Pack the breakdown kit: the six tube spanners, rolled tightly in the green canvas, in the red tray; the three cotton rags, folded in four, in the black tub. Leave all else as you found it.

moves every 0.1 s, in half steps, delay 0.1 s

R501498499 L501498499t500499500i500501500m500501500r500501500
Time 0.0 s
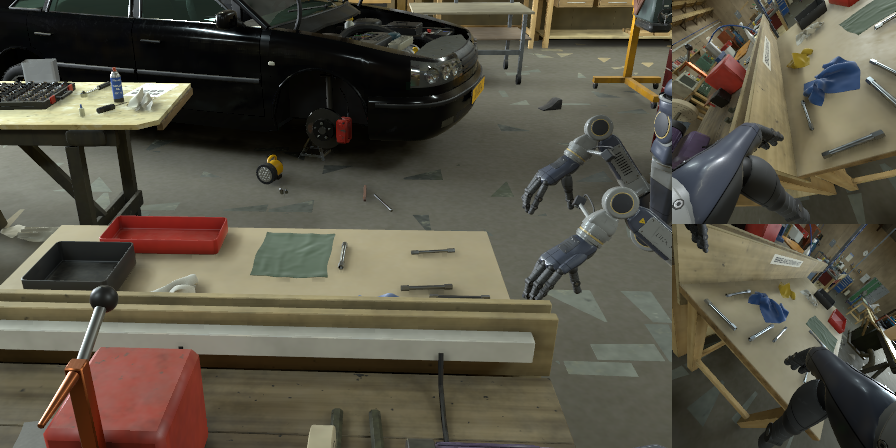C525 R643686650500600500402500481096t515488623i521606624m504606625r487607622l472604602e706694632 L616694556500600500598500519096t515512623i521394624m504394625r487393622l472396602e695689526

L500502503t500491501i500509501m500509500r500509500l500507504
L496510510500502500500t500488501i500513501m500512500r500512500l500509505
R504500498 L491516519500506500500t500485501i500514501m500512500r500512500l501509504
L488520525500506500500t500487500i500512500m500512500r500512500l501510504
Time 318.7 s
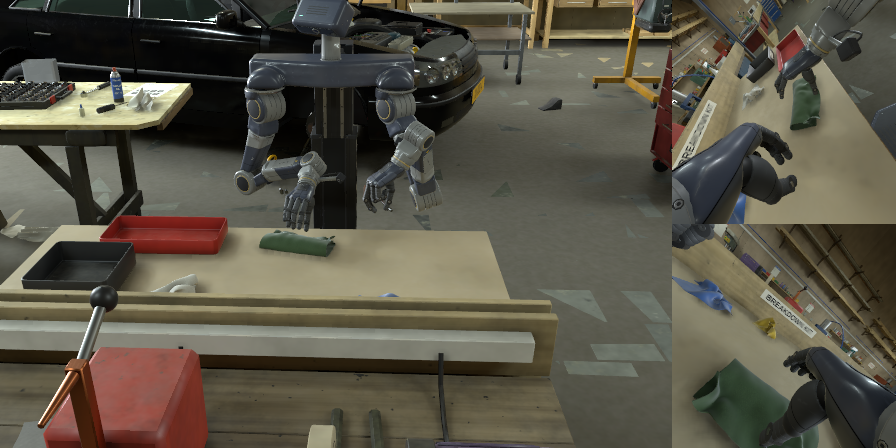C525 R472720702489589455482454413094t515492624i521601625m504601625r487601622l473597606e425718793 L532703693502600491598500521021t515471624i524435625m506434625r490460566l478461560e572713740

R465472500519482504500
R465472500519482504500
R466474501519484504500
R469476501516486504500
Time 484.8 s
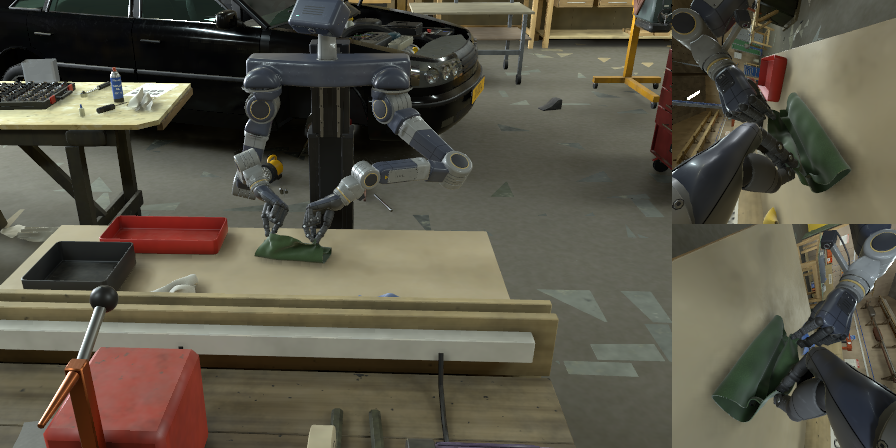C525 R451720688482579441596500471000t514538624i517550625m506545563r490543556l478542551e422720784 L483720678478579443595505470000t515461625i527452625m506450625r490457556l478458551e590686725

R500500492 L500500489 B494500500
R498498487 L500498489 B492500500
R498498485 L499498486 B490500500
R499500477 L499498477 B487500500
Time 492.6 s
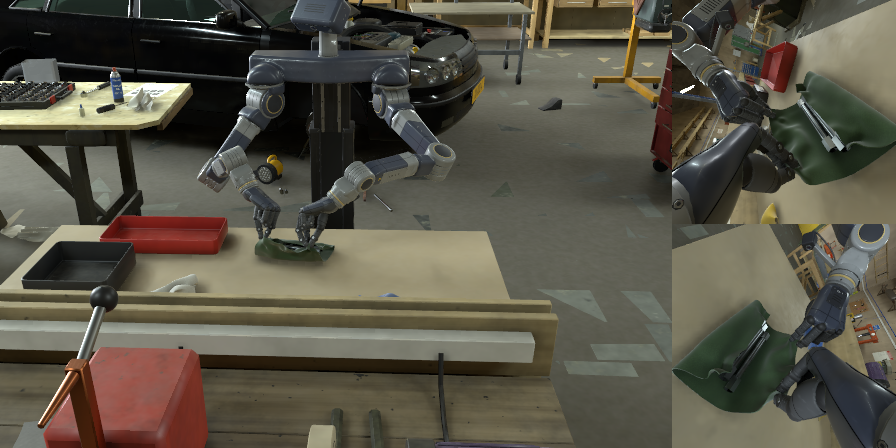C525 R447718675490593466595500470000t514537624i517549625m506545563r490543556l478542551e399701760 L479719665480585451596505471000t515461625i527452625m506450625r490457556l478458551e575679724

R492522473515500495500 L493518475507500498500
R493524475515500495500 L493522478507500498500
R493526478515500495500 L495524479507500498500
R493528478515500495500 L494526480507500498500
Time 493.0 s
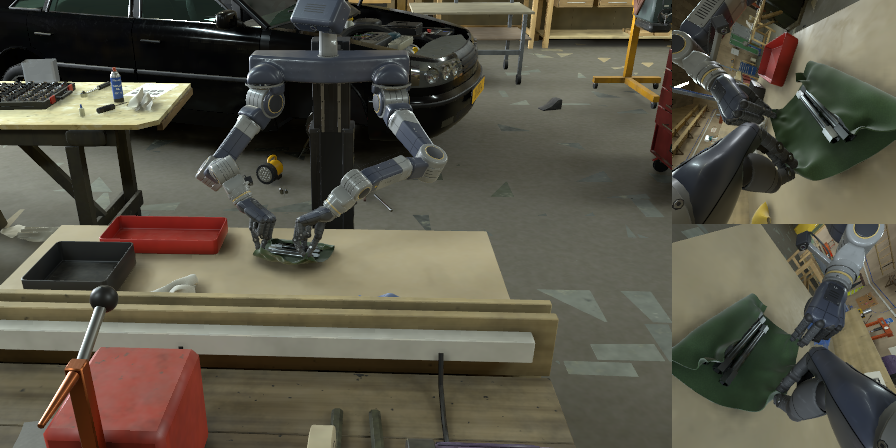C525 R445723669493597478595500470000t514537624i517549625m506545563r490543556l478542551e400697753 L477723659481588455596505471000t515461625i527452625m506450625r490457556l478458551e568679721

R493528478515500495500 L495524482506500497500e467494489
R495528482515500495500 L495524485506500497500e468494490
R495526487511500497500 L497522486504500498500e470498491
R498520493508500497500 L498518493504500498500
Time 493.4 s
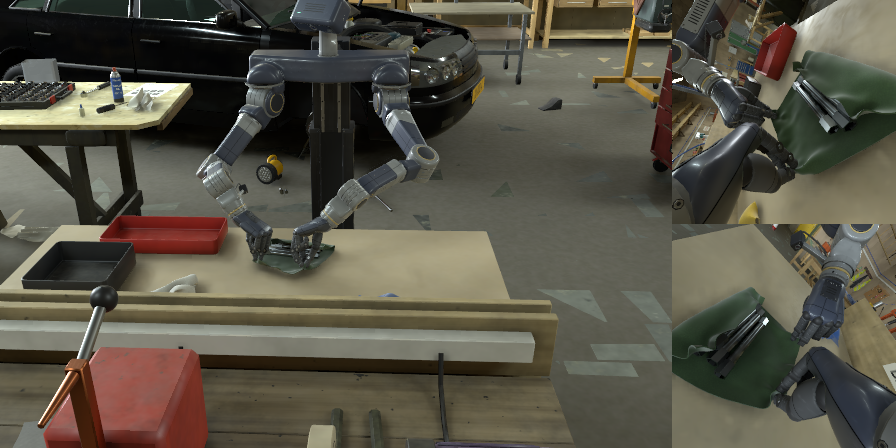C525 R444730665497599490595500470000t514537624i517549625m506545563r490543556l478542551e403693747 L476729655483590460596505471000t515461625i527452625m506450625r490457556l478458551e562679719

R498510496504500498500 L500510497
R501504499 L500504500
R501500501500500500500
hold
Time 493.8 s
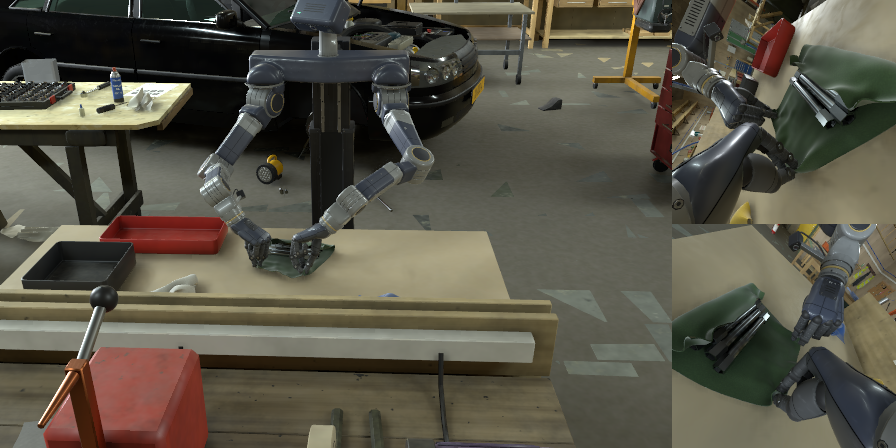C525 R444732664498600493595500470000t514537624i517549625m506545563r490543556l478542551e404692746 L475732654484591461596505471000t515461625i527452625m506450625r490457556l478458551e560679719

hold
Rt504529487r499500500 L501498501501500501500
Rt503520492i503483492m500499502r499499502l500499501 Lt502478491i495506497m499507495r500501502l500501501
Rt501503498i500503499m500500506r500499503l501499503 Lt500498497i497494500m500493499r500502506l500501503
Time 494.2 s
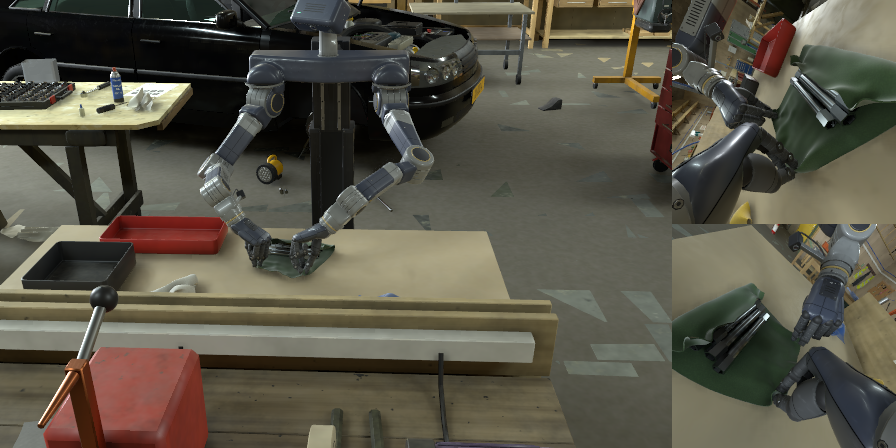C525 R443732664498600493595500470000t514537624i517549625m506545563r490542556l478542551e404692746 L475732654483591462596506471000t515461625i526451625m506450625r490458556l478459551e560679719

Rt501490500i498517501m500499510r500498508l501498507 Lt500512499i499484501m500483500r500503507l501503506
Rt500487500i497519500m500499509r500499505l501498506 Lt500515500i500483501m500483501r500501507l501502507
Rt500487501i498516500m500500505 Lt500514501i499485500
Rt500495500i499506500m500500502r500500502l500500502 Lt500506500i499494499m500496500r500500502
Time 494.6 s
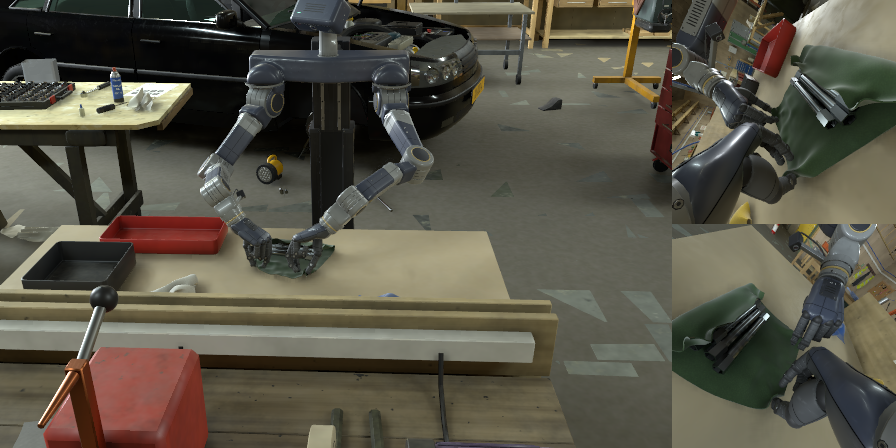C525 R443732664498600493595500470014t515526624i515568625m507543574r490541563l479539558e404692746 L475732654483591462596506471025t515473624i525433626m506432626r490460565l479461559e560679719

Ri500501500l500500502 Lt500501500r500500502
Ri500499500r500500502 Lm500501500r500500501
Rr500500502
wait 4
R497490503503500500500 L512484505501498499500
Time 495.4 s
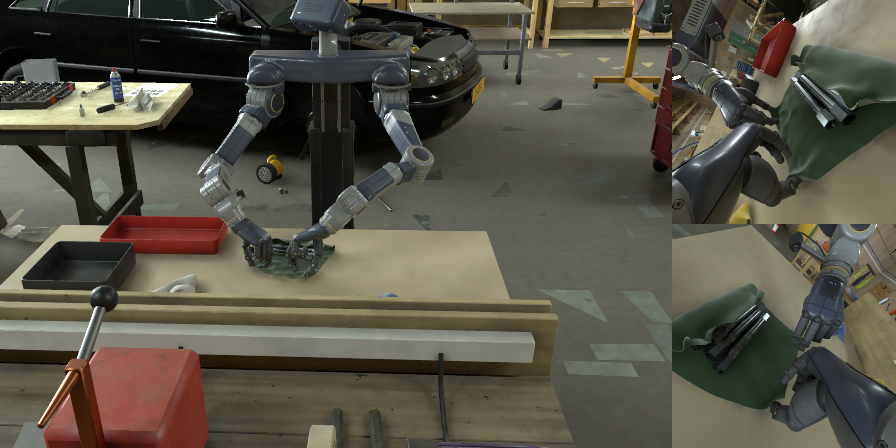C525 R443732664498600493595500470016t515525624i515568625m507543575r490541566l479539560e404692746 L475732654483591462596506471027t515475624i524432625m506432626r490460566l479461559e560679719

R494480503 L522468509503494497500
R496472502504500498500 L530458514506488497500
R499470501506500500500 L535456524507484498500
R501476501506500500500 L528462537510478498500
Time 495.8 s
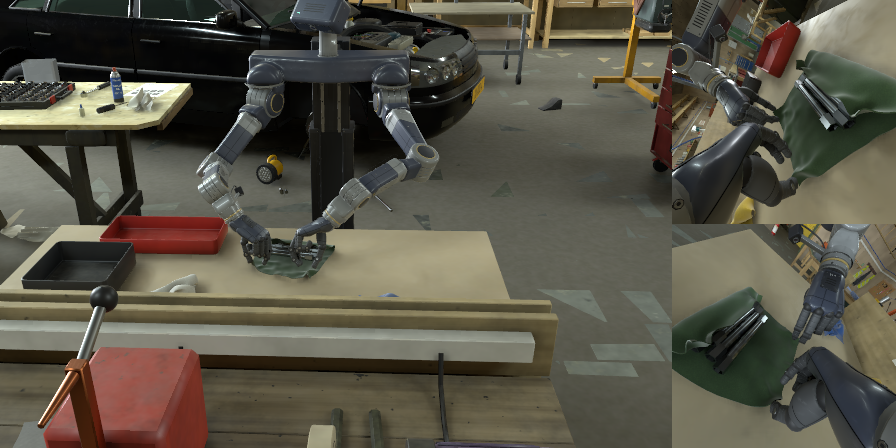C525 R442728664499600496595500470016t515525624i515568625m507543575r490541566l479539560e403690744 L480725656487592464597505478027t515475624i524432625m506432626r490460566l479461559e568676720

R504486501 L522472547513470498500e548480509
R507490498501500499500e498488490 L516478553513468498500e546478510
R508492500 L515480557511468500500e541478511
R508494500503500500500 L514482559513468498500
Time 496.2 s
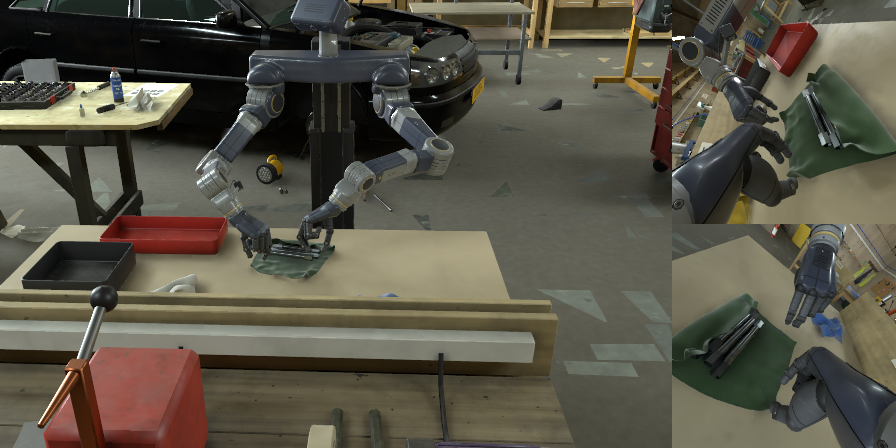C525 R443725663499600498595500470016t515525624i515568625m507543575r490541566l479539560e403688743 L485719666496595469600504499027t515475624i524432625m506432626r490460566l479461559e579672723

R511494500 L514480559513466498500
R513494498 L514482559513466498500
R513494498501500499500 L514484559513468498500
R513494498 L509488558513468501500
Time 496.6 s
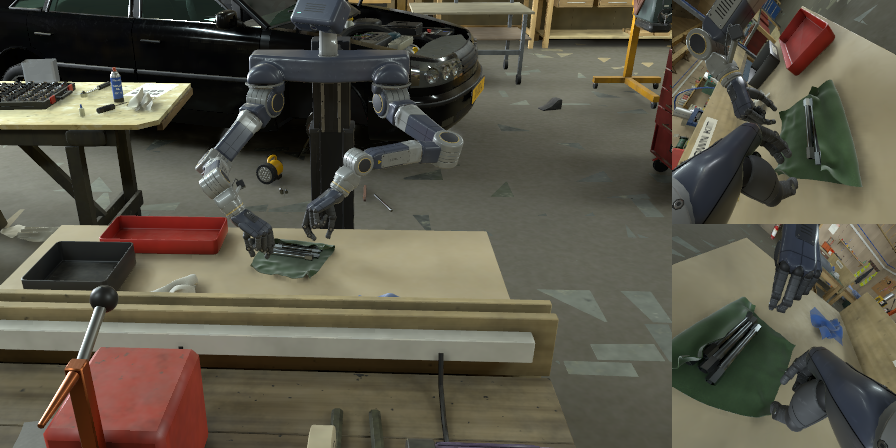C525 R446724663500600500595500470016t515525624i515568625m507543575r490541566l479539560e404686741 L489716679504597478597502524027t515475624i524432625m506432626r490460566l479461559e585668725

R511496500 L505492559511466502500
R510496498 L501496558509466502500e503504503
R510496498 L495500558507466504500e499510501
R511498500 L492504558509466505500e493520502
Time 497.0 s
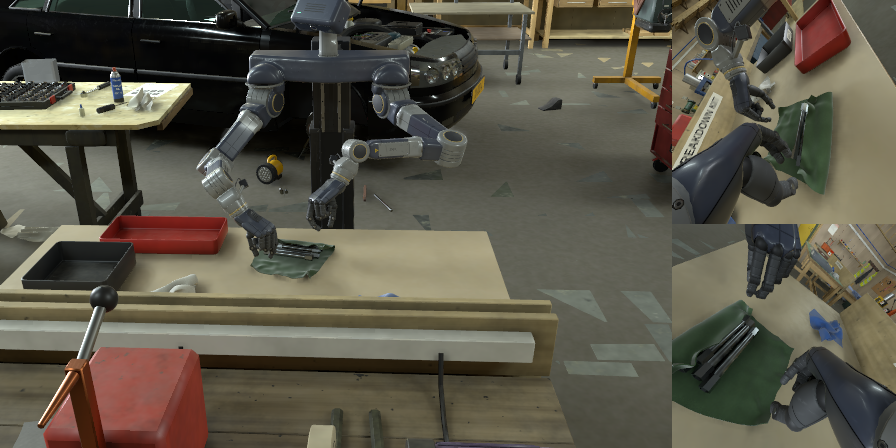C525 R448724662500600500595500470016t515525624i515568625m507543575r490541566l479539560e405686740 L490714691506599486588501548027t515475624i524432625m506432626r490460566l479461559e586670726

R511498500 L492506558507466507500
R513498498 L492506558506466505500
R513498498 L492506558506466505500
R511498500 L492506558507466504500
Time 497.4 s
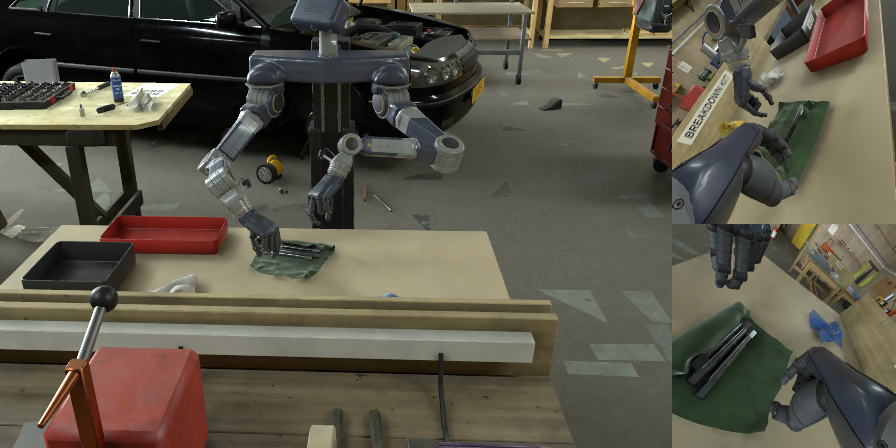C525 R451724661500600500595500470016t515525624i515568625m507543575r490541566l479539560e406686739 L488716704504600492572502569027t515475624i524432625m506432626r490460566l479461559e583677727

R510498498 L494506560507468504500e467526494
R510498498 L492506558506468505500e464526494
R511500500 L492508558506466505500e457530496
R513500498 L491512560504470504500
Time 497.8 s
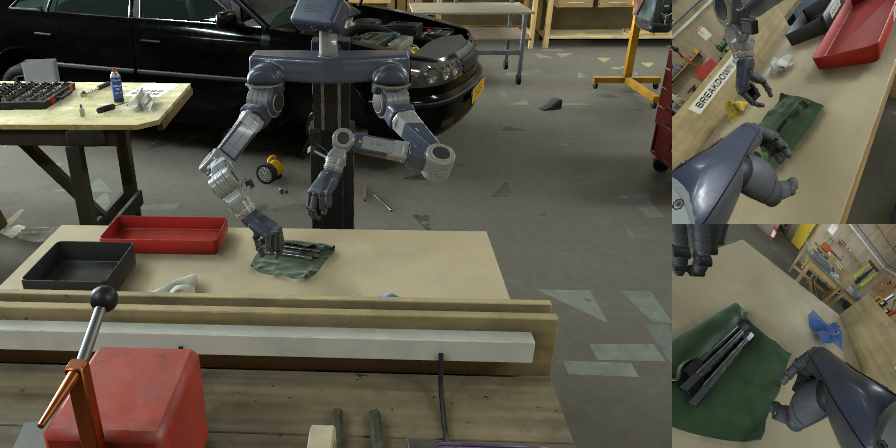C525 R453724660500600500595500470016t515525624i515568625m507543575r490541566l479539560e408686738 L486717717501600498553501585027t515475624i524432625m506432626r490460566l479461559e575683726

R515502498 L488516563503474500500
R515502498 L487518561501478499500
R511502500 L487518556500482500500
R508500500 L490514543500486500500
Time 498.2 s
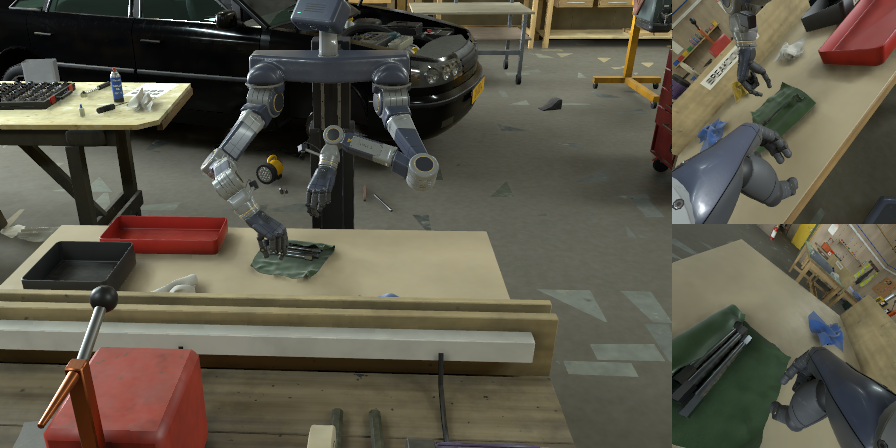C525 R456724660500600500596500470016t515525624i515568625m507543575r490541566l479539560e409685737 L484721730500600500536500593027t515475624i524432625m506432626r490460566l479461559e562691726

R506500500 L495508528500490500500e470510500
L498504514
hold
R503498503
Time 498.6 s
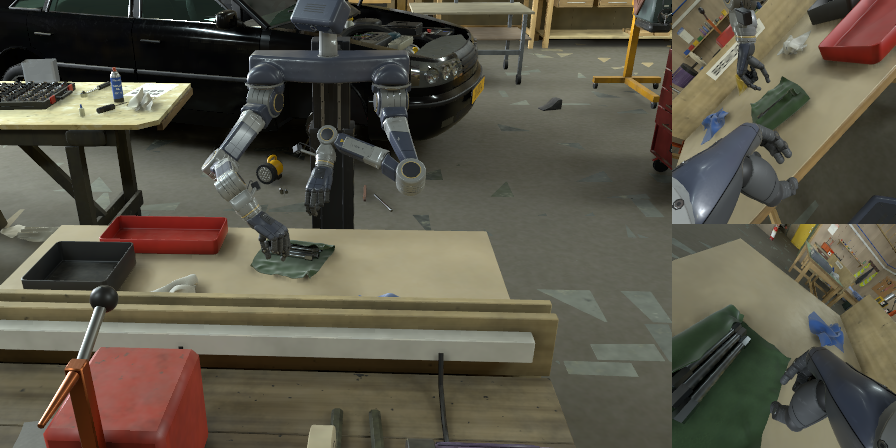C525 R456725659500600500595500470016t515525624i515568625m507543575r490541566l479539560e410685736 L482722735500600500530500595027t515475624i524432625m506432626r490460566l479461559e558692726

hold
hold
hold
Lt504498500i500496501m500499500
Lt527487498i501480501m500488503r500501505l500500502
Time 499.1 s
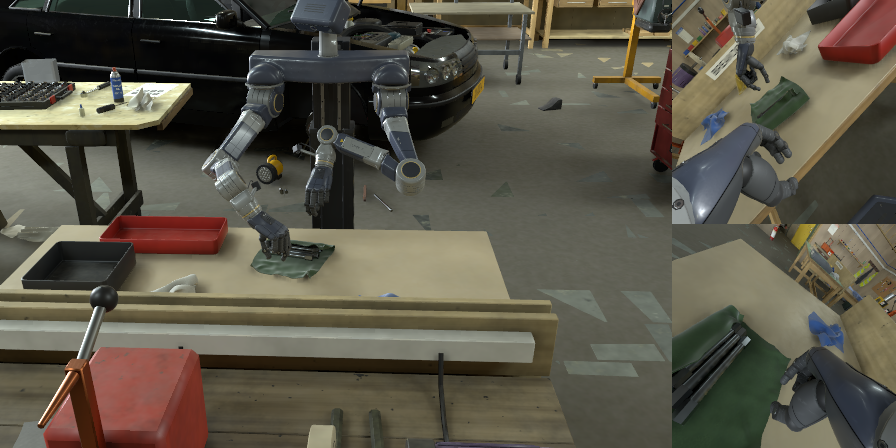C525 R457725659500600500595500470016t515525624i515568625m507543575r490541566l479539560e410686736 L482723735500600500530500595027t516474624i524431625m506432626r490460566l479461559e558692726

Lt546467486i503451492m500456502r498491535l500500514
Lt546449469i502440479m499438492r494448554l493478540
Lt521442457i501451473m498434474r492404529l481435536
Lt494451462i500475481r494412499l479424512
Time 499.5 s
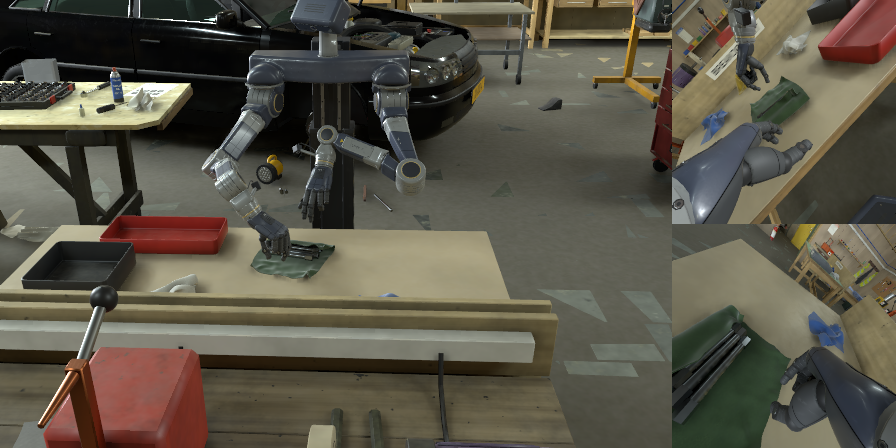C525 R457725659500600500595500470016t515525624i515568625m507543575r490541566l479539560e410686736 L482723735500600500530500595041t571424596i527368608m506368619r484409622l472438602e558692726

Lt491474478i500489490m499481485r499452482l485442486
Lt492490492i500495495m499493494l497475484
Lt493497500r500491491l502491492
R501500501 L503502500500504500500l503496496
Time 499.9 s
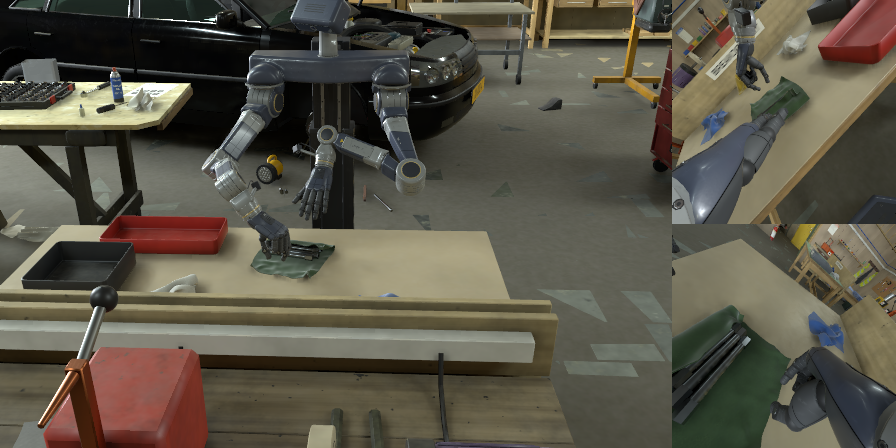C525 R457725659500600500595500470016t515525624i515568625m507543575r490541566l479539560e410686736 L482722735500600500530500595030t559397574i527357597m504346602r483360602l459379587e558692726

R501504501 L504508498500510500500
R503508500 L505516494500516500500m500499499r500499499
R503512500 L508520491500522500500
R503514500 L509522490500526500500m500501500
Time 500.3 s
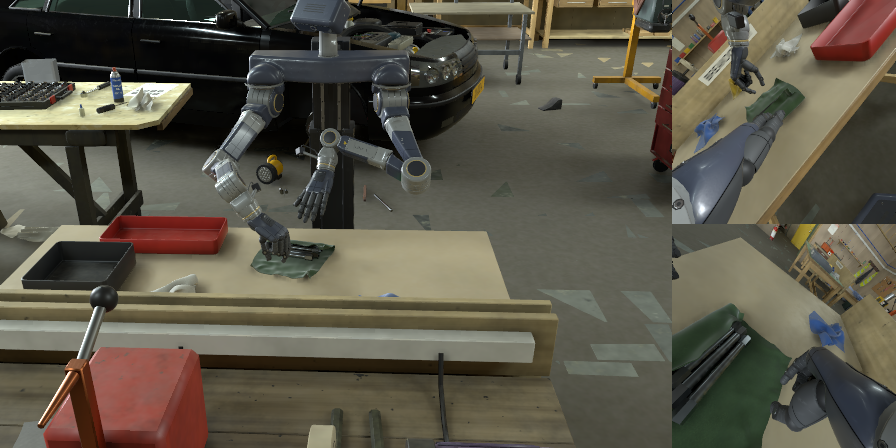C525 R457726659500600500595500470016t515525624i515568625m507543575r490541566l479539560e410686736 L483726733500600500541500591030t555396575i527357597m504346601r482355597l461377585e565690727

R503514500 L508522488500528500500
R501512499 L508522488500528500500m501500500
R501512499 L508522488500526500500m500499499e548470504
R501512501 L512522487500524500500e545468504
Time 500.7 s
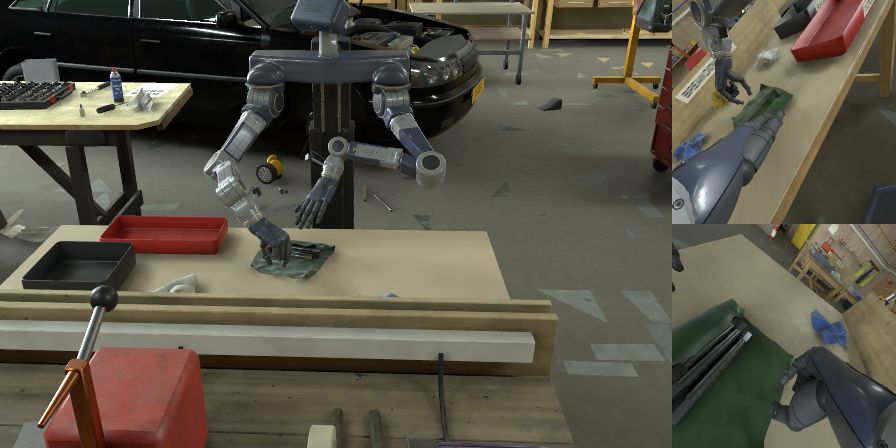C525 R457730658500600500595500470016t515525624i515568625m507543575r490541566l479539560e411686736 L485731730501600500559499580030t555396575i527357597m504346602r482355598l461377585e575685728

R501512501 L514522485499522501500e546472507
R501510501 L514520485500520503500
R500508503 L512520487501520501500
R500508503 L511516491500516500500
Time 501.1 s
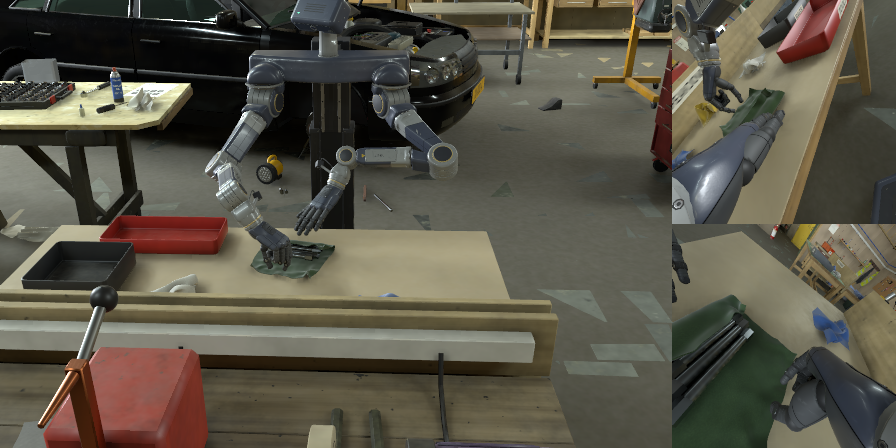C525 R457733658500600500596500470016t515525624i515568625m507543575r490541566l479539560e412687736 L488736727500600500573500568029t555396575i527357597m504346602r482355598l461377585e584679729

L508510494500510500500
R500502503 L504506496500506500500
hold
hold
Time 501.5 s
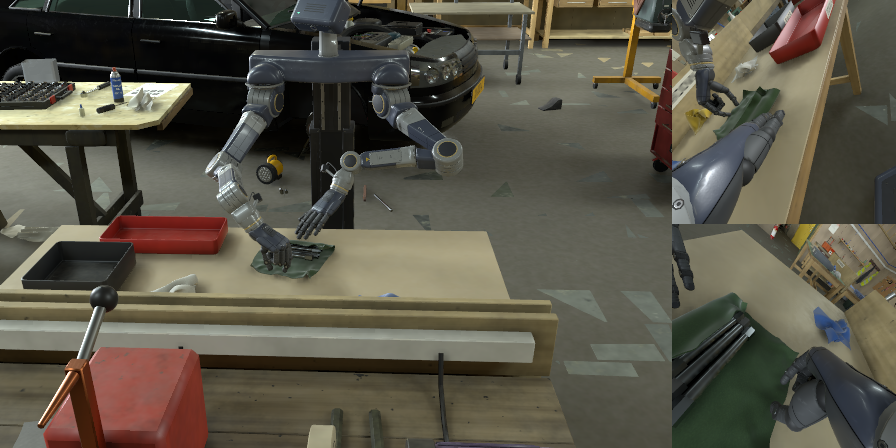C525 R457733658500600500595500470016t515525624i515568625m507543575r490541566l479539560e412688737 L489738726500600500576500566029t555396575i527357597m504346602r482355598l461377585e586677729

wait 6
R501500501
R501502501
R500504503
R500504503
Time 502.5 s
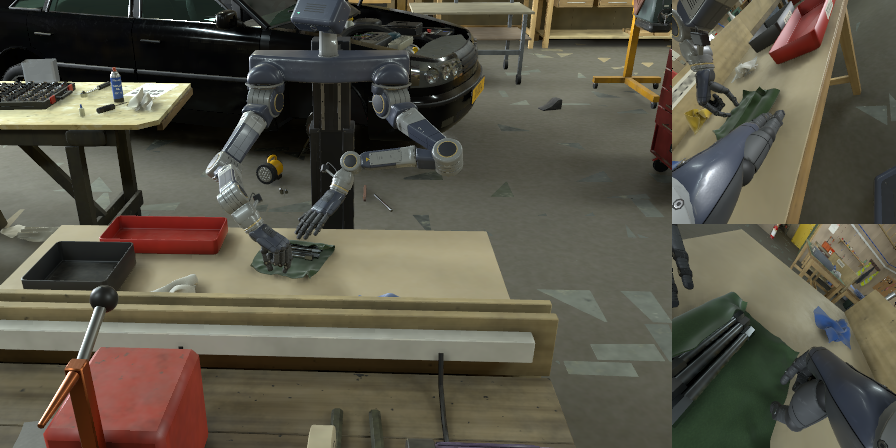C525 R457734658500600500595500470016t515525624i515568625m507543575r490541566l479539560e412688737 L489738726500600500576500566029t555396575i527357597m504346602r482355598l461377585e586677729

R499504501
R500504503t500503500i500497500m500500499l500500499
R500504503t500508498i501492498m500500497r500500498l500500498
R500506503t501513497i502487497r500500497l501500497 L499500501
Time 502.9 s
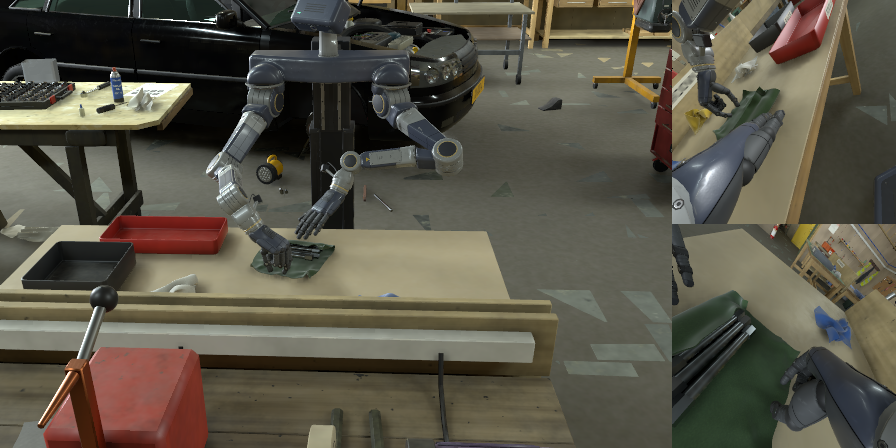C525 R457735658500600500595500470012t515528624i515566625m507543573r490541566l478539559e412688737 L489737726500600500576500566029t555396575i527357597m504346602r482355598l461377585e586677729

Rt501509498i501491498m500500497r500500497
Rt500502500i500498500m500500497r500500497l501501497
Ri499503501m500500497r500500497
Rt499497501m500500497r500500497l500500498
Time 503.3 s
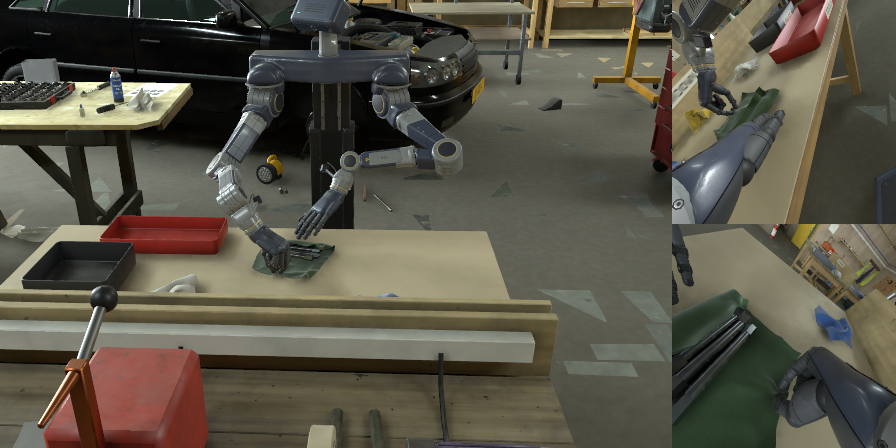C525 R457735658500600500595500470001t516535622i516558623m507544569r490541562l479540555e413688737 L489738726500600500576500566029t555396575i527357597m504346602r482355598l461377585e586677729

Rt500498501r500501498l500500499
Rt501506499i501493498
R500504503t502516495i503484494l500501499
Rt502521491i504479491m500501498r500501498l500501498
Rt502519492m500500497
